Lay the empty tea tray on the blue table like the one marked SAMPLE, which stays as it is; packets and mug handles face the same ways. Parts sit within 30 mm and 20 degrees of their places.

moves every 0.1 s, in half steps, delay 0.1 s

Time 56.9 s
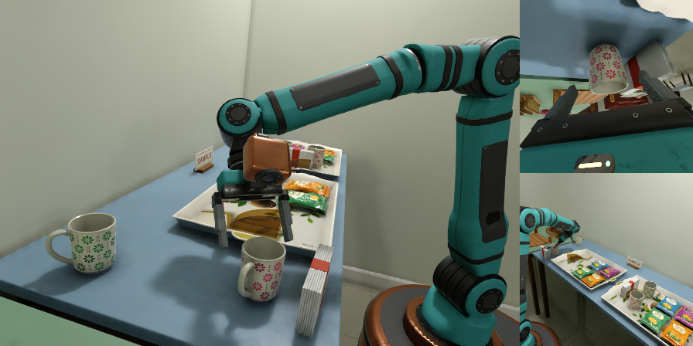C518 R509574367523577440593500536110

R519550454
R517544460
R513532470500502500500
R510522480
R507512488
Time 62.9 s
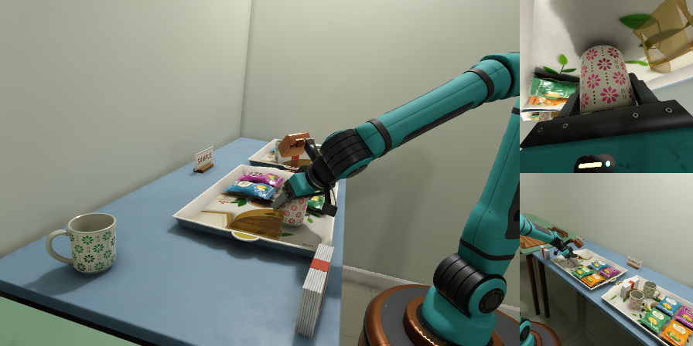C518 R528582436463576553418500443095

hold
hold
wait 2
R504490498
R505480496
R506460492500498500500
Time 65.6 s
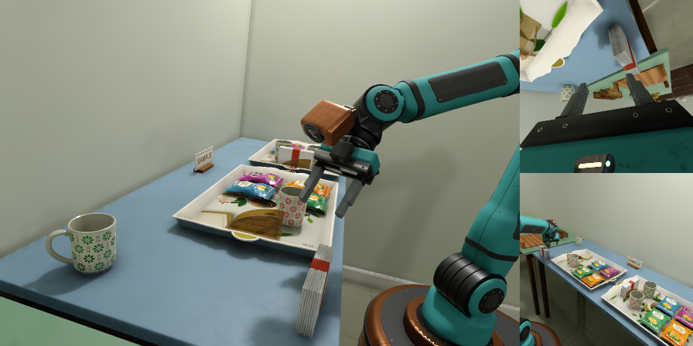C518 R536559377460575447581501441068

R510534423497442500500
R505528444497462500500
R503522462497478500500
hold
R502508491
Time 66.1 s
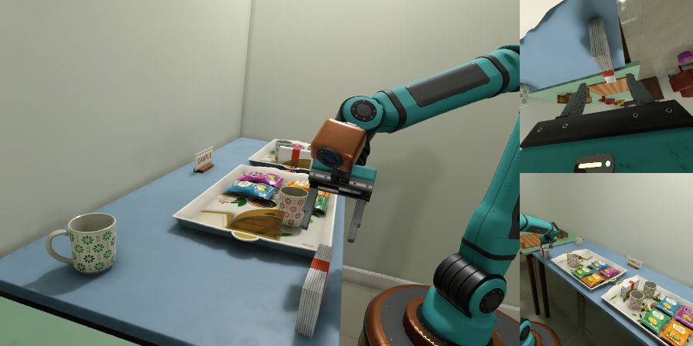C518 R537565366476574437593500464068

hold
hold
hold
hold
R500500497
R498506493
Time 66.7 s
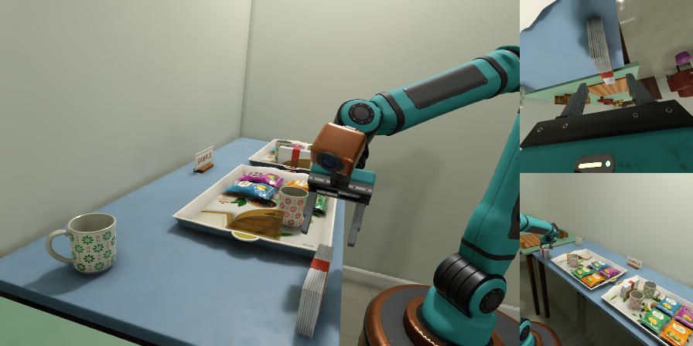C518 R537565366476574437594500465068

R496516485
R492526477501498498500
R488536469
R486544462
R484546461
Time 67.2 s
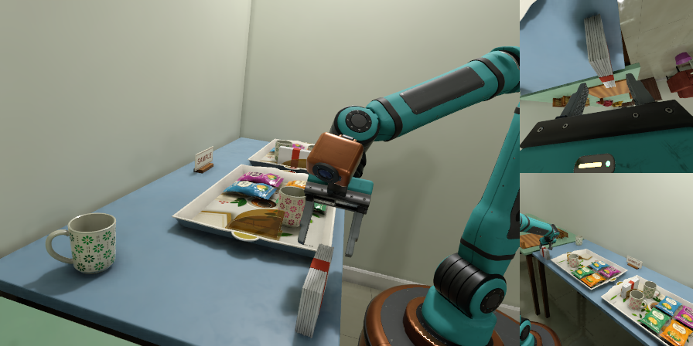C518 R535571361477574437594499465068

R487542463
R490532473
R494522481
hold
hold
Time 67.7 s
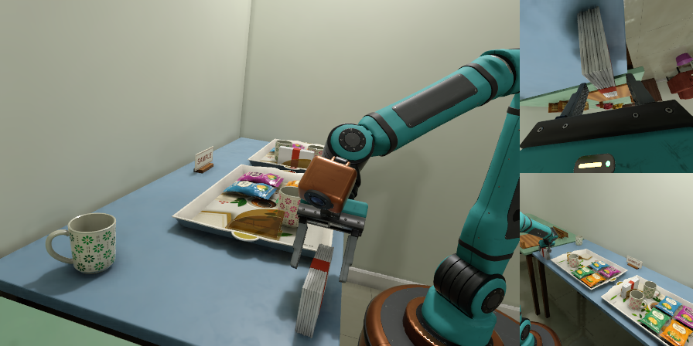C518 R533577356477574437594499465068

hold
R502498501500500500460
R502498501500500500460
R502498501500500500460
R502498501500500500479
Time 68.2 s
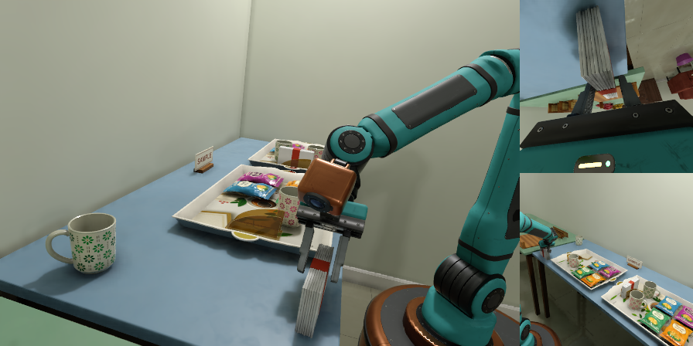C518 R533577356477575437594499465027

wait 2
R502496501
R502490501502500501497
R502482501502500501497
R501464506
R498450513
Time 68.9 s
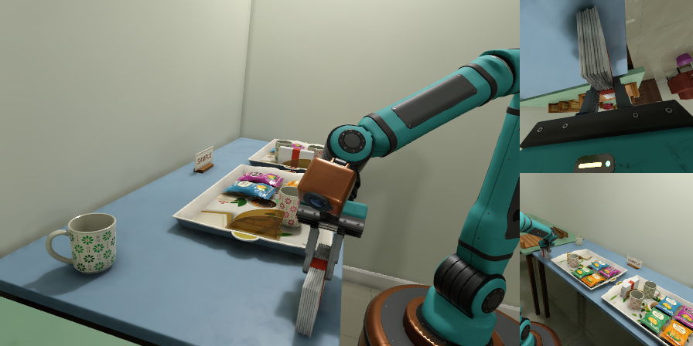C518 R533576356477575438594500465025

R494436518
R493434522
R493442522
R496454519
R496472515
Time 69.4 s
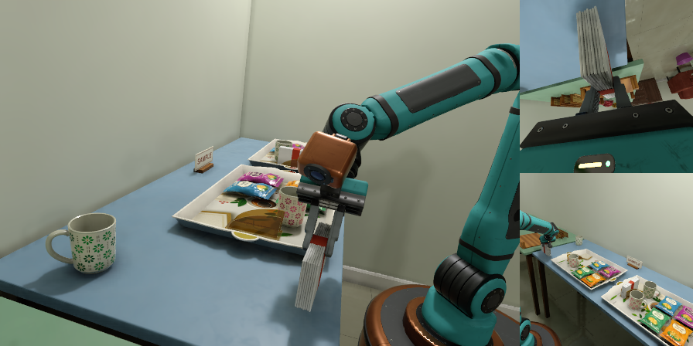C518 R532567358477575438594500465025

hold
hold
hold
hold
R497494510499506502500
R490492523499518502500
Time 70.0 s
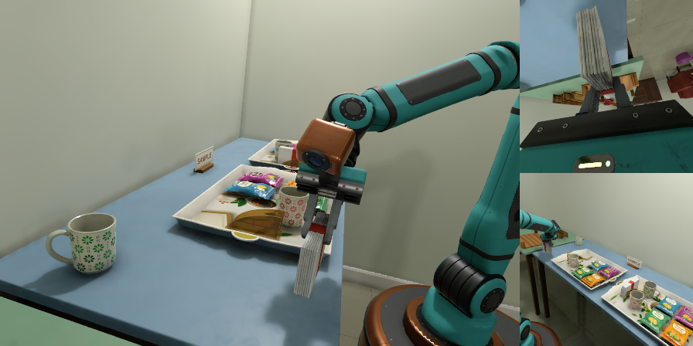C518 R531564360477575438594500465025

R479486549499538502500
R468482573500558500500
R455478601500578500500
R448476621500592500500
R445476628499596502500
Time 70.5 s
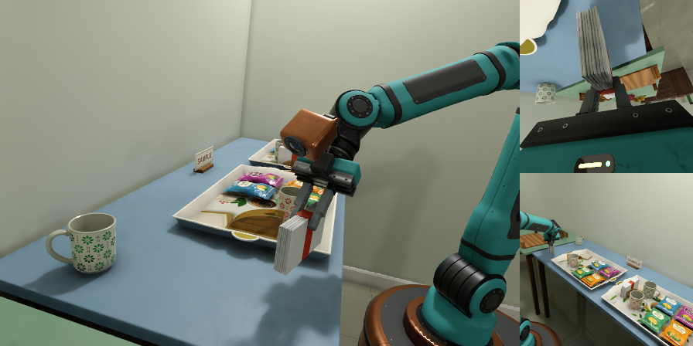C518 R524561373457575450575499434025

R448476623499594502500
R452476619500588503500
R454478615500586503500
R458478613500584503500
R460480615500584503500
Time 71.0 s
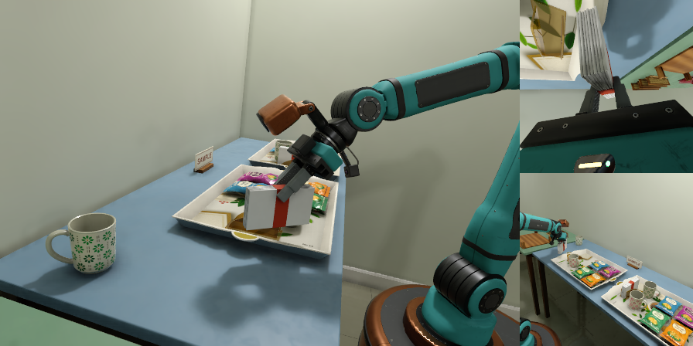C518 R514558396436575481527499404025

R458486616502586501500
R463496610502580501500
R469512592503568502500
R480528567503550502500
R490544540
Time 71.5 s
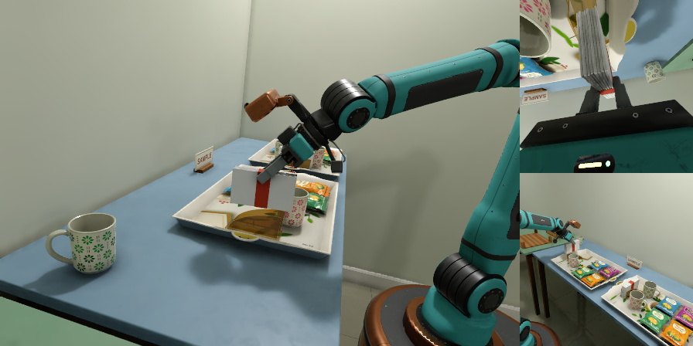C518 R507558414435575513480499402025

R496554519
R500562507
R502562501
R503560500
R503550500
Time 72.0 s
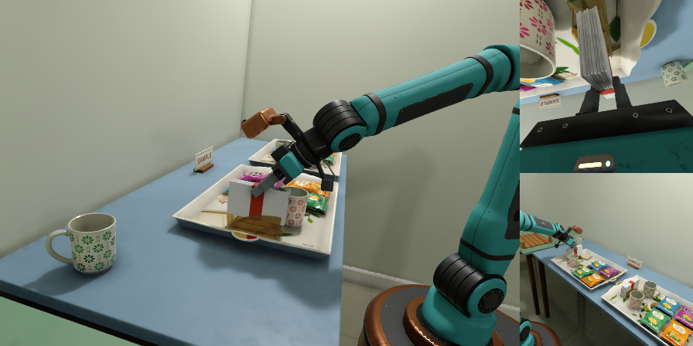C518 R506568416435574517474500404025

R502538501
R502526501500500500525
hold
hold
hold
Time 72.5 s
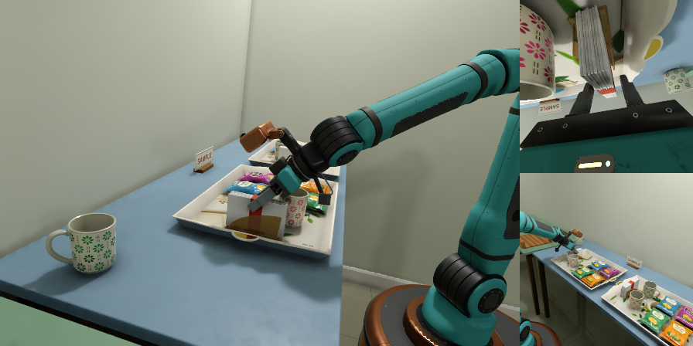C518 R506575416435574517474500404050

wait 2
R506490499
R507482498
R503466492500494500500
R492454487500486500500
R474438478500472500500
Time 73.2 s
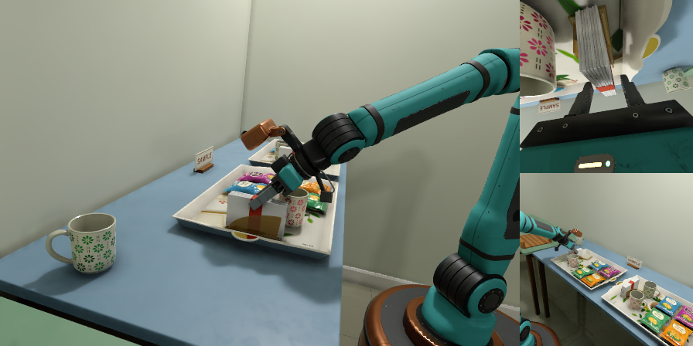C518 R507573416435574517475500403050

R453428470500460500500
R431428461500448500500
R415432457498440499500
R403442456498436499540
R396452452500432500540
